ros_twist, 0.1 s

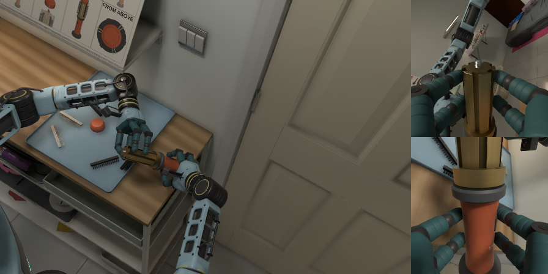R 572 74 111, 1 81 -58, 64 44 63, 34, tips 18 -25 130, 19 25 130, -19 24 130, -19 -24 131. L 474 119 184, -35 -93 -9, -50 27 -83, 31, tips 19 22 130, 19 -25 131, -19 -24 131, -19 23 130. Base. Camera 178 -460 1213, 40 42 -81, 84 -53 13

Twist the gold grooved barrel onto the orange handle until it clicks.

right_twist: {linear: {x: 0.000, y: 0.000, z: 0.000}, angular: {x: 0.00, y: 0.00, z: 0.00}}
right_gripper: {position: 0.019}
right_thumb: {thumb_x: 0.000, thumb_y: 0.000, thumb_z: 0.000}
right_index: {index_x: 0.000, index_y: 0.000, index_z: 0.000}
right_middle: {middle_x: 0.000, middle_y: 0.000, middle_z: 0.000}
right_ring: {ring_x: 0.000, ring_y: 0.000, ring_z: 0.000}
left_twist: {linear: {x: -0.031, y: 0.007, z: 0.019}, angular: {x: 0.00, y: 0.00, z: 0.00}}
left_gripper: {position: 0.016}
left_thumb: {thumb_x: 0.000, thumb_y: 0.000, thumb_z: 0.000}
left_index: {index_x: 0.000, index_y: 0.000, index_z: 0.000}
left_middle: {middle_x: 0.000, middle_y: 0.000, middle_z: 0.000}
left_ring: {ring_x: 0.000, ring_y: 0.000, ring_z: 0.000}
cmd_vel: {linear: {x: 0.000, y: 0.000}, angular: {z: 0.00}}
